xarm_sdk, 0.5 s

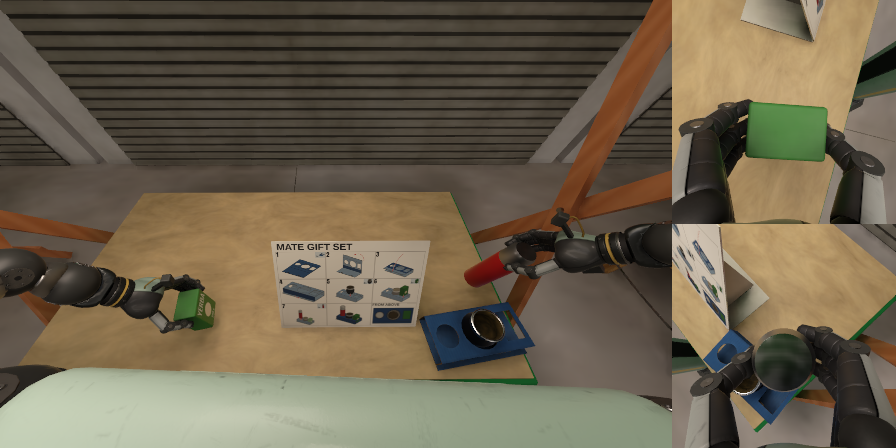R 424 -432 270, 34 46 -82, 81 -58 1, 51, tips 0 -35 145, 23 23 146, 0 34 147, -23 30 146. L 311 399 155, 12 -44 -89, -97 -25 0, 69, tips 0 46 145, 23 -41 147, 0 -41 147, -23 -41 147. Base. Head 2 52. Camera 132 7 759, 61 2 -79, 3 -100 0
right.set_servo_cartesian([424.1, -431.5, 269.9, 179.0, -34.8, 54.9])
right.set_gripper_position(345)
right.move_thumb(0.0, -35.2, 144.6)
right.move_index(23.0, 23.4, 146.3)
right.move_middle(0.0, 33.7, 146.8)
right.move_ring(-23.0, 30.4, 146.1)
left.set_servo_cartesian([310.6, 398.7, 155.2, -179.8, -27.3, -75.5])
left.set_gripper_position(467)
left.move_thumb(0.0, 46.1, 145.0)
left.move_index(23.0, -41.0, 146.6)
left.move_middle(0.0, -40.8, 146.7)
left.move_ring(-23.0, -40.8, 146.6)
base.move(0.0, 0.0, 0.0)
head.move(1.9, 52.0)

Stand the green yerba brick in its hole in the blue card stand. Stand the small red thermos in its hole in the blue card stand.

right.set_servo_cartesian([422.5, -433.8, 270.2, 179.0, -35.1, 54.9])
right.set_gripper_position(246)
right.move_thumb(0.0, -14.5, 139.0)
right.move_index(23.0, 13.1, 142.9)
right.move_middle(0.0, 19.8, 144.3)
right.move_ring(-23.0, 18.1, 143.3)
left.set_servo_cartesian([309.4, 397.1, 157.2, -179.6, -27.1, -75.5])
left.set_gripper_position(368)
left.move_thumb(0.0, 24.0, 142.1)
left.move_index(23.0, -28.5, 145.5)
left.move_middle(0.0, -26.4, 145.2)
left.move_ring(-23.0, -27.4, 145.2)
base.move(-95.6, -88.3, -6.6)
